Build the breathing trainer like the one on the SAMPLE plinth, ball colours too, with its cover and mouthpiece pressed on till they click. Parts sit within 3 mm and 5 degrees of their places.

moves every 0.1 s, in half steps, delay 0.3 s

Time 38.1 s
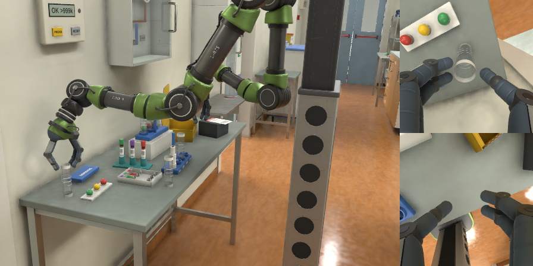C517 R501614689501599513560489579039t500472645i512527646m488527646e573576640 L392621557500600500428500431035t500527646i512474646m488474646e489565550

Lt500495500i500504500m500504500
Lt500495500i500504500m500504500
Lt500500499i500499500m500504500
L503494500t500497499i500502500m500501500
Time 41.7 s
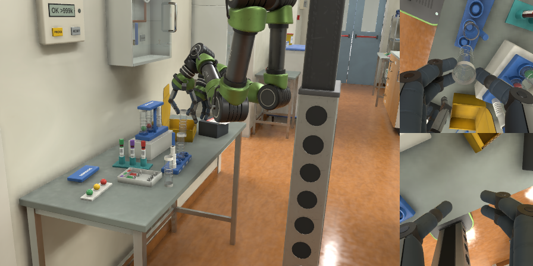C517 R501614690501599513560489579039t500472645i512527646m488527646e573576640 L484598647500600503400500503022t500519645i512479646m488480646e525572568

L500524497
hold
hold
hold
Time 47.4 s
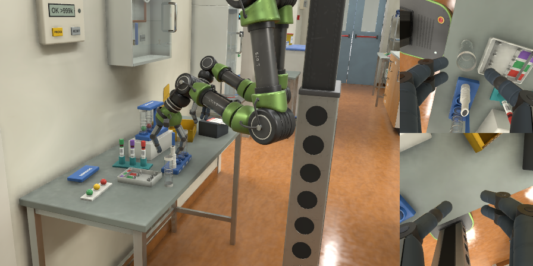C517 R501614689501599513560489579039t500472645i512527646m488527646e573576640 L474615584501600500401501511050t500534646i512467647m488467646e551573521

hold
hold
hold
L501500502
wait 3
L502512499501502502500t500496500i500504500m500504500
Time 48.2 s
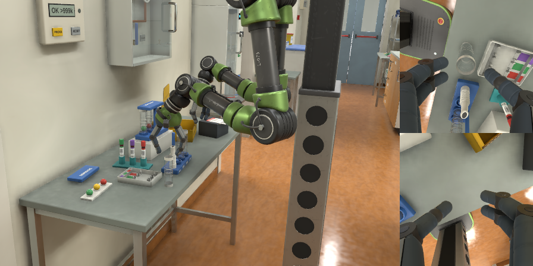C517 R501614689501599513560489579039t500472645i512527646m488527646e573576640 L474615583501600500401501511050t500534646i512467647m488467646e552573521

L502522499t500495500i500505500m500505500
L502532499t500495500i500505500
L502532499t500495500i500505500m500505500
L500526500t500495500i500505500m500505500
L500518500t500495500i500505500m500505500
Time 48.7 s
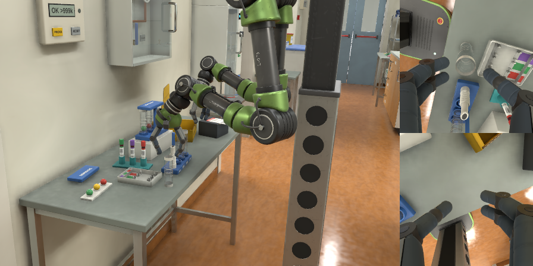C517 R501614689501599513560489579039t500472645i512527646m488527646e573576640 L474617583500600500401500512045t500531646i512470647m488470646e552573521

Lt500495500i500505500m500505500
L502504499t500495500i500505500m500505500
Lt500495500i500505500m500505500
Lt500495500i500505500m500505500
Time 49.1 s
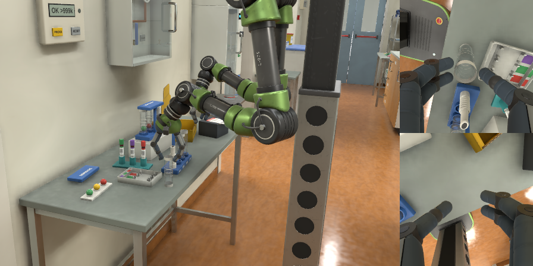C517 R501614689501599513560489579039t500472645i512527646m488527646e573576640 L474621583500600500401500512034t500526646i512475647m488475646e552573520

Lt500499500i500501500m500505500
Lt500497499i500502499m500501500
L502492499t500494497i500505498m500503498
L502480499t500490497i500507498m500505498
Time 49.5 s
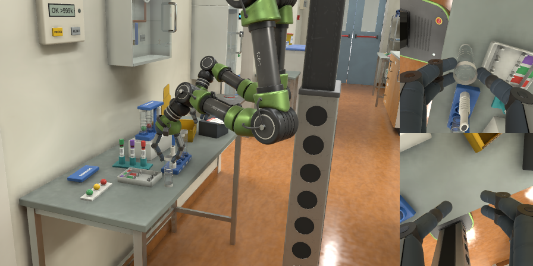C517 R501614689501599513560489579039t500472645i512527646m488527646e573576640 L474622583500600500401500512025t500521646i512479647m488480647e552573520

L509470513t500491497i500507498m500506498
L522464538
L542462566i500508498
L562464588m500507498
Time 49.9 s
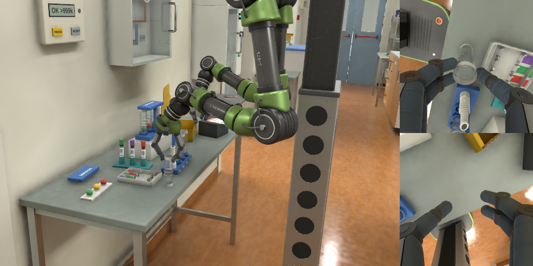C517 R501614689501599513560489579039t500472645i512527646m488527646e573576640 L474621583500600500401500512023t500520645i512480647m488480646e552573520

L578466599
L585464606500500497500
L565464609
L525470612499500496500
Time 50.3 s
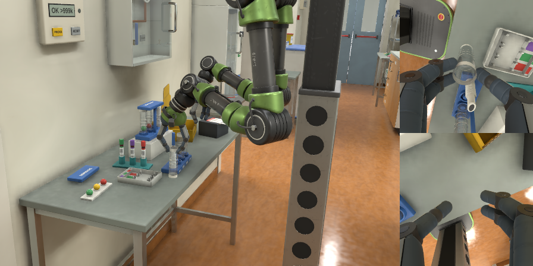C517 R501614689501599513560489579039t500472645i512527646m488527646e573576640 L479615592500600500401500512023t500520645i512480647m488480646e547574521

L483480608499500496500
L446490597
L437500577500500497500
L444508552
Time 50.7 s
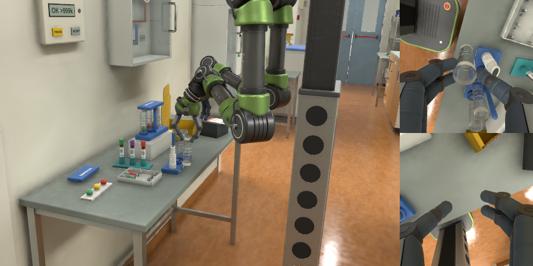C517 R501614689501599513560489579039t500472645i512527646m488527646e573576640 L490610609500600500401500512023t500520645i512480647m488480646e537576529

L465510530502500499500
L482506513
hold
hold
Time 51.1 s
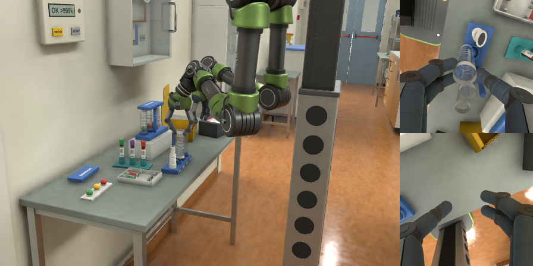C517 R501614690501599513560489579039t500472645i512527646m488527646e573576640 L481610624503600499401503512023t500520645i512480647m488480646e531576545

hold
hold
L500506497
L500514497498500501500
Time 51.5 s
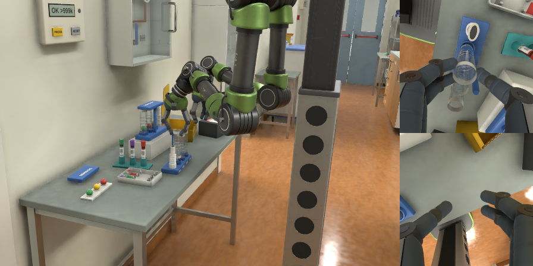C517 R501614689501599513560489579039t500472645i512527646m488527646e573576640 L479610625503600500401503512023t500520645i512480647m488480646e530576547

L500518497
L500516497
L500516497
L500518497
L502520499
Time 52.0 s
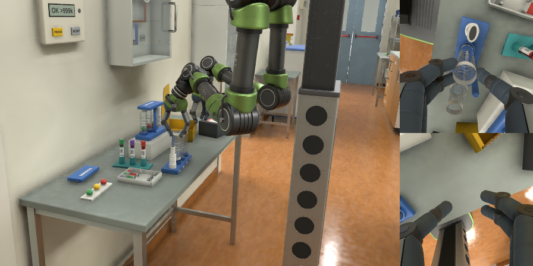C517 R501614689501599513560489579039t500472645i512527646m488527646e573576640 L478612625503600499401503512023t500520645i512480647m488480646e530576547

L502518499
L502512499
hold
hold
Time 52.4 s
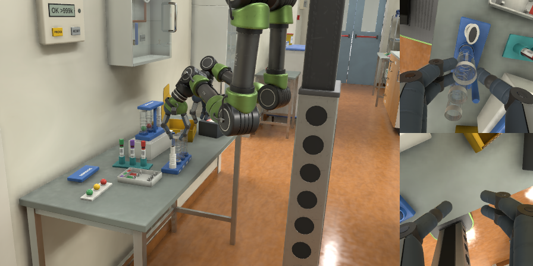C517 R501614690501599513560489579039t500472645i512527646m488527646e573576640 L478615625502600499401503512023t500520645i512480647m488480646e530576547

hold
Lt500496499i500504499m500503499
Lt500501500i500501500m500501500
Lt500502500i500498500m500498500
Lt500503500i500497500m500497500
Lt500503500i500496500m500496500
Lt500508500i500492500m500492500
hold
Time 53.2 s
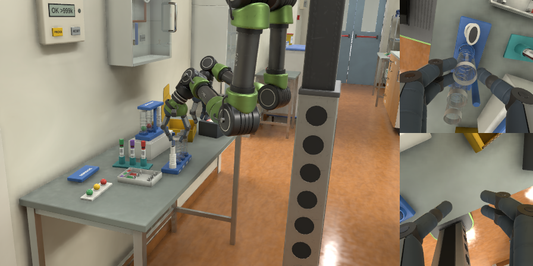C517 R501614689501599513560489579039t500472645i512527646m488527646e573576640 L478617625502600499401502512026t500522645i512479647m488479646e530576546

Lt500506500
hold
hold
hold
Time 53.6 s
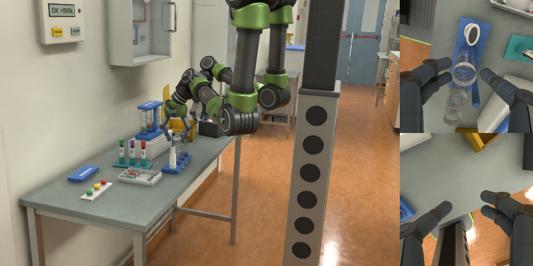C517 R501614690501599513560489579039t500472645i512527646m488527646e573576640 L478617625502600499401503512040t500529645i512472647m488472647e530576546

hold
L502492499
L502482499
L497464495
L487448489
L469450473
L445472451500498500500
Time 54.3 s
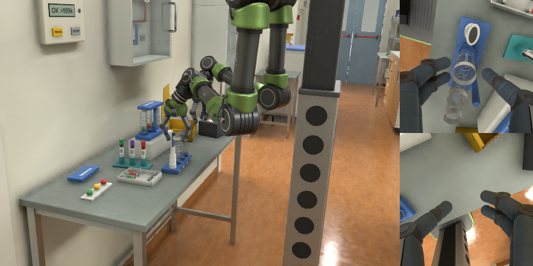C517 R501614689501599513560489579039t500472645i512527646m488527646e573576640 L478616625502600499401502512043t500530645i512470647m488471647e530576546

L423500432500494500500
L407524421500492500500
L401538416501490502500
L400548414500490503500
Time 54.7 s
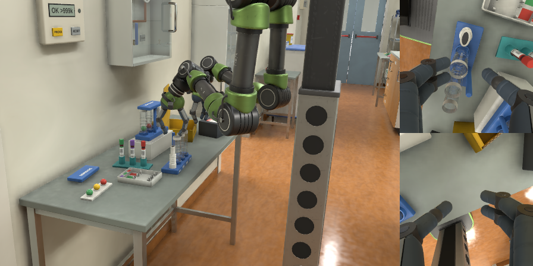C517 R501614690501599513560489579039t500472645i512527646m488527646e573576640 L474609622502600499401503512043t500530645i512470647m488471647e529576547

L398550415500490503500
L398552418500490503500
L398552418500488503500
L398552418501488504500
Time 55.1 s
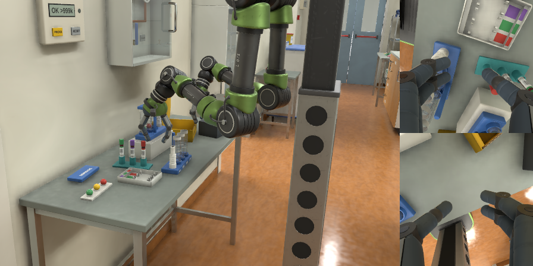C517 R501614689501599513560489579039t500472645i512527646m488527646e573576640 L458614609503600500400503507043t500530645i512470647m488471647e529576544

L398552415501488504500
L398552415501490504500
L403550419500490503500
L410546424500492503500
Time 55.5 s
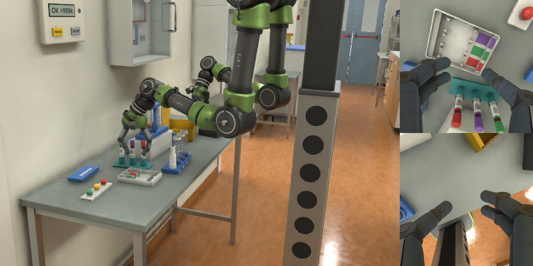C517 R501614689501599513560489579039t500472645i512527646m488527646e573576640 L442623596502600500400502501043t500530645i512470647m488471647e527576544

L426538437
L445528453
L466518470
hold
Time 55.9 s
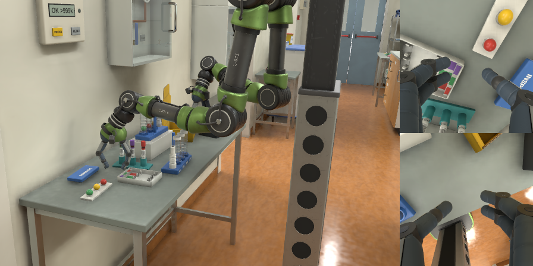C517 R501614689501599513560489579039t500472645i512527646m488527646e573576640 L425631583501600500400501495043t500530645i512470647m488471647e520575546

hold
L500498497
hold
hold
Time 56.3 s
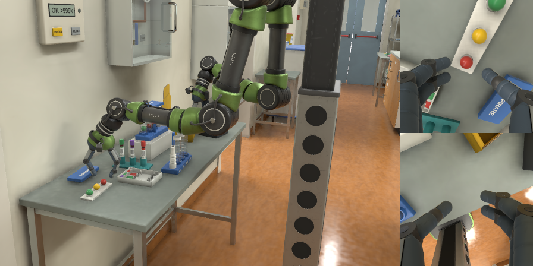C517 R501614689501599513560489579039t500472645i512527646m488527646e573576640 L418635577501600500400501494043t500530645i512470647m488471647e516575546

L500512500t500496500i500505500m500504500
L500524500t500495500i500506500m500505500
L500532500
L500532500t500495500i500506500m500505500
L500526500501498502500t500495500i500506500m500505500
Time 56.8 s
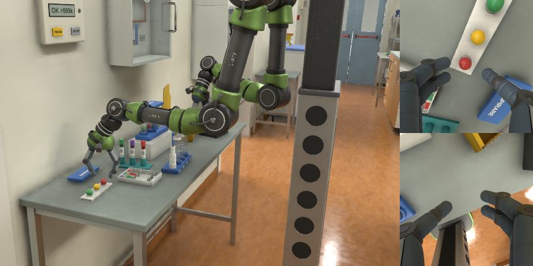C517 R501614689501599513560489579039t500472645i512527646m488527646e573576640 L417636577500600500400500494042t500530645i512471647m488471647e515575546

L502518499i500506500m500505500
Lt500495500i500506500m500505500
L502504499t500495500i500506500m500505500
Li500506500m500505500
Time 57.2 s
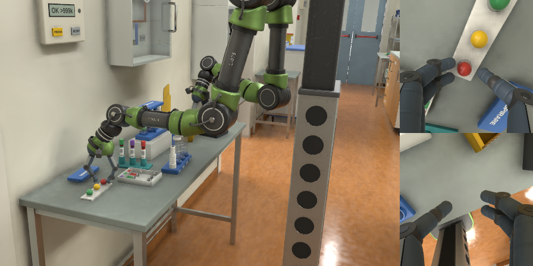C517 R501614689501599513560489579039t500472645i512527646m488527646e573576640 L417641577500600500400500494029t500524645i512478647m488477647e515574547

Lt500495500i500506499m500505500
Lt500495500i500501499m500505500
Lt500501500m500505500
L502492499t500498499i500504499m500502499
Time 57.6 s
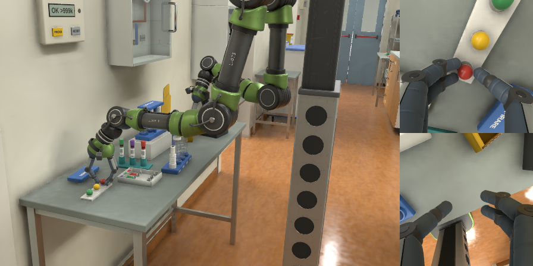C517 R501614689501599513560489579039t500472645i512527646m488527646e573576640 L417642577500600500400500494017t500518645i512485647m488483647e515574547

L502482499t500494497i500507498m500504498
L515466507
L534452520500502500500
L557442538500504500500
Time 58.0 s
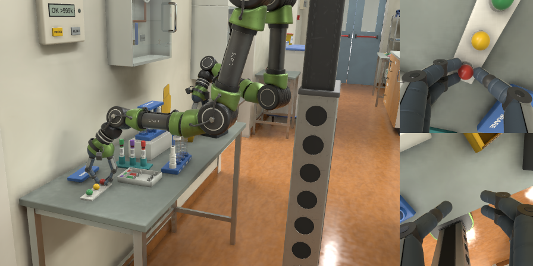C517 R501614689501599513560489579039t500472645i512527646m488527646e573576640 L417642577500600500400500494016t500518646i512485646m488486647e515574547

L580442554500506500500t500494498
L593440566500508500500t500493498m500505498
L600442571500508500500i500506498
L597438578499508498500t500492497i500507498m500506498
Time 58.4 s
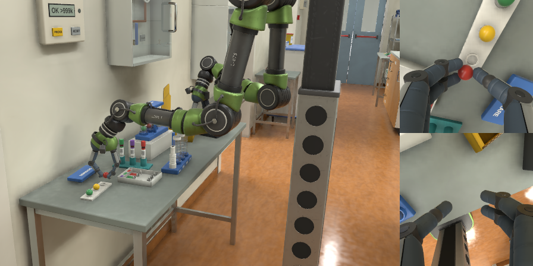C517 R501614689501599513560489579039t500472645i512527646m488527646e573576640 L421636579500600500400500494014t500517645i512487646m488485646e518575546

L591436580500508497500
L587436585500508497500
L587440588502508499500
L589446591502508499500
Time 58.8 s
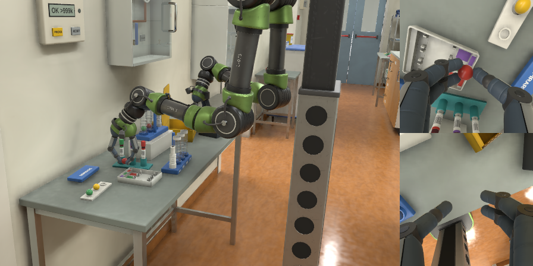C517 R501614689501599513560489579039t500472645i512527646m488527646e573576640 L436626591499600500400499499013t500517645i512487647m488486646e526576544

L592450592500508500500
L593454593500508500500
L593458593500508500500
L594462595502508499500
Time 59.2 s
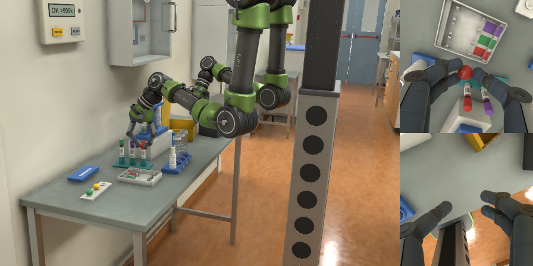C517 R501614689501599513560489579039t500472645i512527646m488527646e573576640 L450616605499600500400499503013t500516645i512487647m488486646e528576544

L596468594500508497500
L591482587500506497500
L582498577
L563514558502504499500
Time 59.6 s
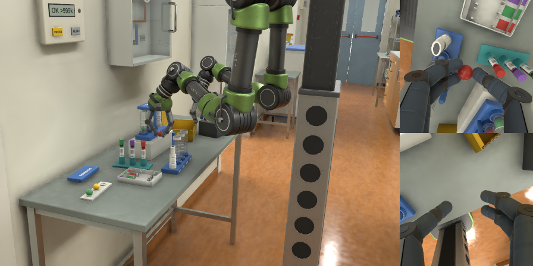C517 R501614689501599513560489579039t500472645i512527646m488527646e573576640 L465609621499600500400499508013t500516645i512487647m488486646e528576548

L540524535
L519524516
L508516504
L503508500
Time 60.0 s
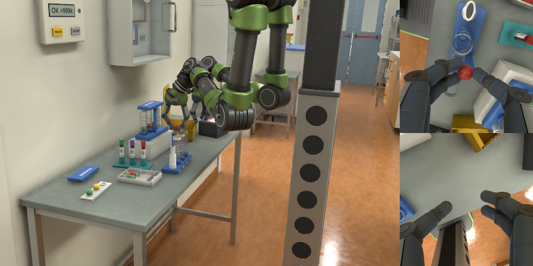C517 R501614690501599513560489579039t500472645i512527646m488527646e573576640 L479608634500600500401500511013t500516645i512487647m488486646e527575555

hold
hold
hold
Lt500494498i500506498m500505498
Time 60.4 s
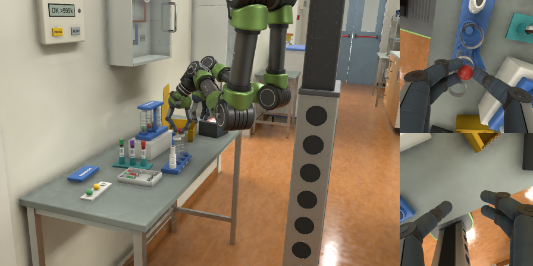C517 R501614690501599513560489579039t500472645i512527646m488527646e573576640 L481611636500600500401500511013t500516645i512487647m488486646e528575555

Lt500498499i500502499m500502499
Lt500501500i500499500m500499500
Lt500502500i500498500m500498500
Lt500503500i500496500m500496500
Lt500504500i500496500m500495500
Lt500511500i500487500m500489500
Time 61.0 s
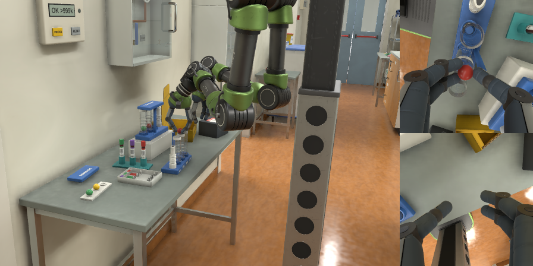C517 R501614690501599513560489579039t500472645i512527646m488527646e573576640 L481611636500600500401500511015t500517645i512486647m488485646e528575555

Lt500509500m500490500
hold
hold
hold
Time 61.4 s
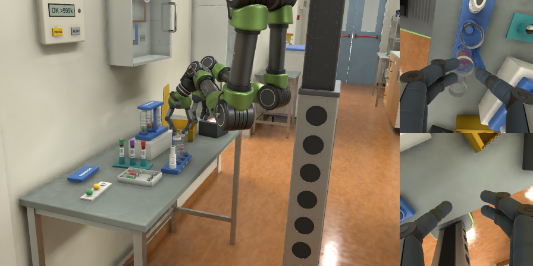C517 R501614690501599513560489579039t500472645i512527646m488527646e573576640 L481611636500600500401500511025t500522645i512481647m488479647e528575555

hold
L500498497
L498488494
L491480487
L471478469
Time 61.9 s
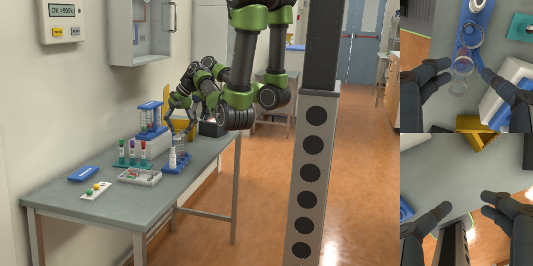C517 R501614690501599513560489579039t500472645i512527646m488527646e573576640 L481611636500600500401500511040t500529645i512472647m488472646e528575555

L449482448
L428490426500496500500
L415500411500492500500
L406508402498488501500
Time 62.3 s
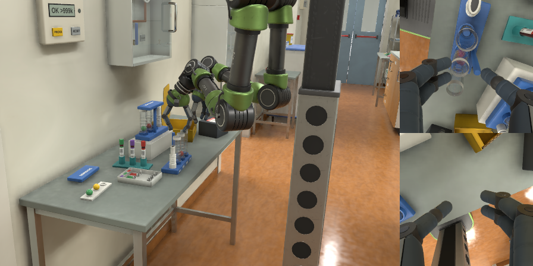C517 R501614690501599513560489579039t500472645i512527646m488527646e573576640 L478609634500600500401500511040t500529645i512472647m488472646e527575555

L405514398498486501500
L407522397498484501500
L410528397501482502500
L412538396501482502500
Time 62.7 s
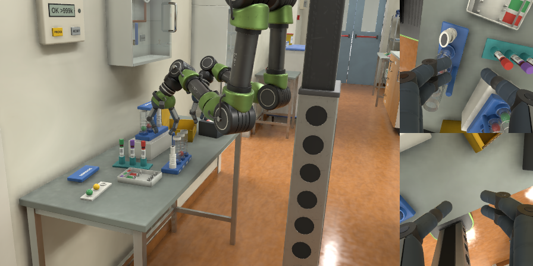C517 R501614689501599513560489579039t500472645i512527646m488527646e573576640 L464609620501600500400501507040t500529645i512472647m488472646e527576549

L413542398500482503500
L412546400498484501500
L413550402498484501500
L413550402498484501500
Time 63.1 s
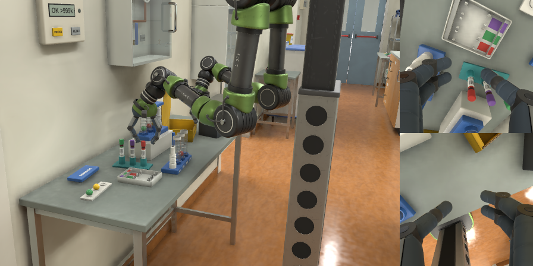C517 R501614689501599513560489579039t500472645i512527646m488527646e573576640 L449614604501600501400501497040t500529645i512472647m488472646e527576545

L413552402500482503500
L413552402500482503500
L415552404500482503500
L421548409498486501500
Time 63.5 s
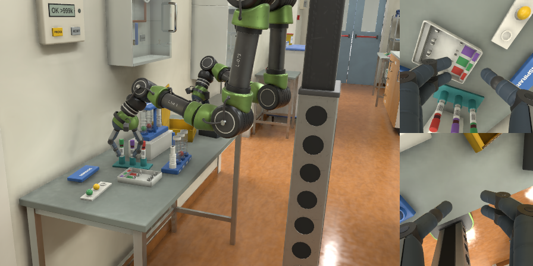C517 R501614689501599513560489579039t500472645i512527646m488527646e573576640 L435622588501600500401501488040t500529645i512472647m488472646e525576544

L431542419498488501500
L446532438
L463522455
L480512475
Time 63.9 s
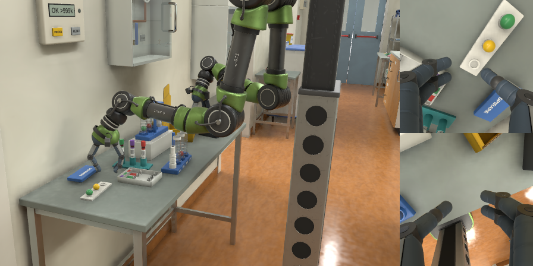C517 R501614689501599513560489579039t500472645i512527646m488527646e573576640 L421631572500600500402500479040t500529645i512472647m488472646e520575545

hold
hold
hold
hold
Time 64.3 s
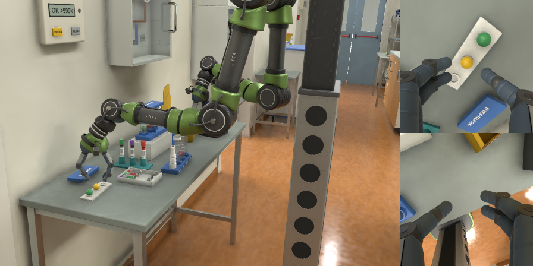C517 R501614689501599513560489579039t500472645i512527646m488527646e573576640 L415634565500600500403500477040t500529645i512472647m488472646e515575545

L498512501t500496500i500506499m500505500
L496524501
L496534501503500500500i500505500
L498536501t500496500i500504500m500505500
L500530500i500504500m500505500
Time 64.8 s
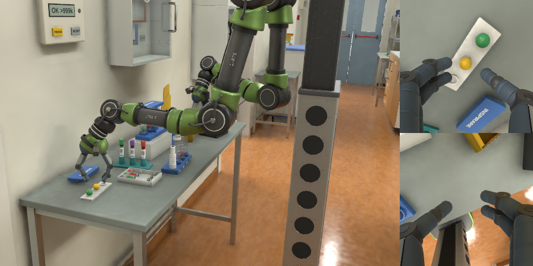C517 R501614689501599513560489579039t500472645i512527646m488527646e573576640 L414636565500600500403500477036t500527645i512474647m488474646e514574545

L502520499t500496500i500505500m500505500
L502510499t500496500i500505500m500505500
Li500504500m500505500
Lt500496500i500505500m500505500
